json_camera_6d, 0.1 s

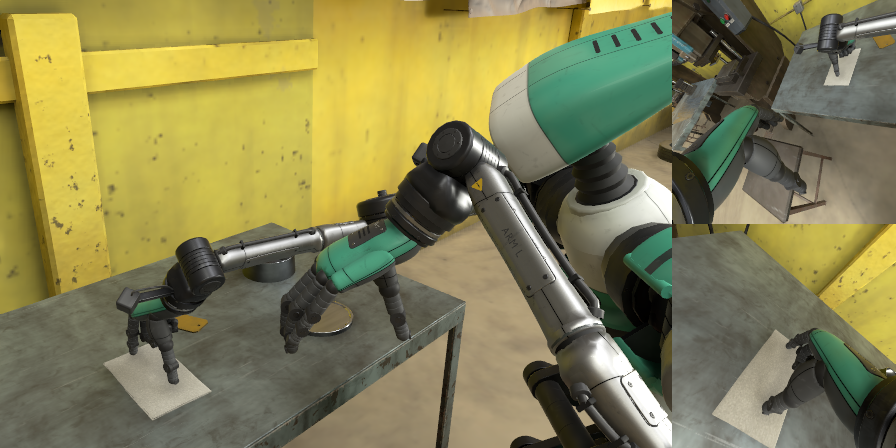R -291 217 919, -7 94 33, -76 -26 59, 66, tips 15 -9 124, 15 102 125, 6 44 74, -10 40 66, -22 39 59. L 13 114 623, -2 93 37, 100 1 4, 96, tips 15 12 123, 21 -106 124, 4 -106 125, -13 -107 122, -28 -104 102. Camera 1185, 2 -93 -37
{"right": {"position": [-0.291, 0.217, 0.919], "rotation": [-0.644, 0.210, -0.735, -0.762, -0.264, 0.592], "gripper": 0.066, "thumb": [0.015, -0.009, 0.124], "index": [0.015, 0.102, 0.125], "middle": [0.006, 0.044, 0.074], "ring": [-0.010, 0.040, 0.066], "little": [-0.022, 0.039, 0.059]}, "left": {"position": [0.013, 0.114, 0.623], "rotation": [-0.036, -0.373, 0.927, 0.999, 0.006, 0.041], "gripper": 0.096, "thumb": [0.015, 0.012, 0.123], "index": [0.021, -0.106, 0.124], "middle": [0.004, -0.106, 0.125], "ring": [-0.013, -0.107, 0.122], "little": [-0.028, -0.104, 0.102]}}

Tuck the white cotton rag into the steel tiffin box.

{"right": {"position": [-0.290, 0.221, 0.922], "rotation": [-0.644, 0.210, -0.736, -0.762, -0.264, 0.592], "gripper": 0.067, "thumb": [0.015, -0.009, 0.124], "index": [0.015, 0.102, 0.125], "middle": [0.006, 0.044, 0.074], "ring": [-0.010, 0.041, 0.066], "little": [-0.022, 0.039, 0.059]}, "left": {"position": [0.014, 0.114, 0.623], "rotation": [-0.036, -0.373, 0.927, 0.999, 0.007, 0.041], "gripper": 0.096, "thumb": [0.015, 0.012, 0.123], "index": [0.021, -0.106, 0.124], "middle": [0.004, -0.106, 0.125], "ring": [-0.013, -0.107, 0.122], "little": [-0.028, -0.104, 0.102]}}
